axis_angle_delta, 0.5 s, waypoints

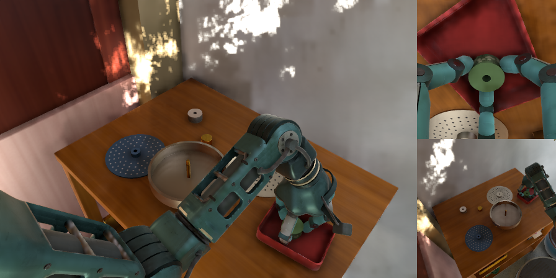R 532 -121 23, 0 0 -100, -58 82 0, 37, tips 0 -26 152, 23 13 152, -24 14 152. Camera 152 -213 583, 57 46 -68, 64 -77 0

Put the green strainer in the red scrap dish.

position: 0.0 0.0 2.2; rotation: 0.00 -0.03 -1.00 2.4; gripper: 4.6; thumb: 0.0 -0.6 0.0; index: 0.5 0.3 0.0; middle: -0.5 0.3 0.0
